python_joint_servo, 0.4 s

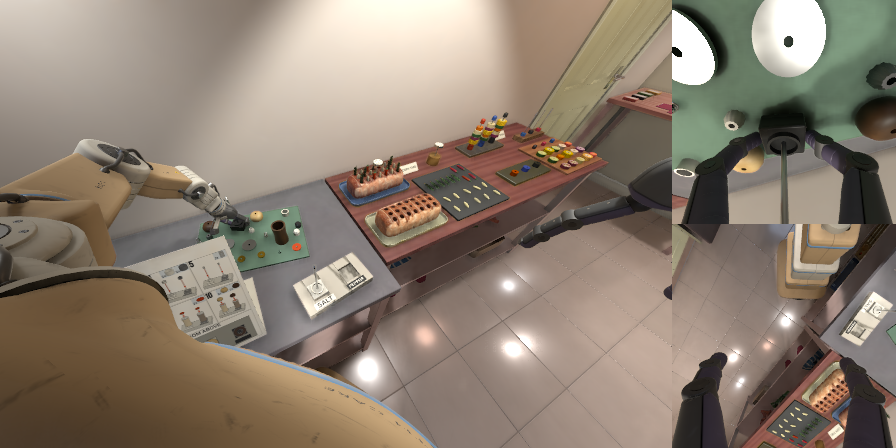R joints 136 15 -109 92 -84 43 72, 375 -165 438, 0 0 -100, 0 100 0, 126, tips 0 -74 146, 0 74 147. L joints 68 63 -122 53 -20 8 32, 394 661 33, 34 16 -93, -43 90 0, 47, tips 0 32 146, 0 -32 147. Torso joints 670. Base. Head 30 48. Camera 84 42 677, 58 33 -75, 50 -87 0
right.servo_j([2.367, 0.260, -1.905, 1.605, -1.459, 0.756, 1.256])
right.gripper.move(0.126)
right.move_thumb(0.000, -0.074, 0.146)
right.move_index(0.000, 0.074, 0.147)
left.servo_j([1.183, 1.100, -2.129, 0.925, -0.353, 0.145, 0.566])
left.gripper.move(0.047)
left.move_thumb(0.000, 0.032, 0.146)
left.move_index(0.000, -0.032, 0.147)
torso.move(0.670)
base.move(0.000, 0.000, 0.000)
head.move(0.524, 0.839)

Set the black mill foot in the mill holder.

left.servo_j([1.197, 1.109, -2.129, 0.940, -0.364, 0.139, 0.561])
left.gripper.move(0.029)
left.move_thumb(0.000, 0.008, 0.138)
left.move_index(0.000, 0.002, 0.135)
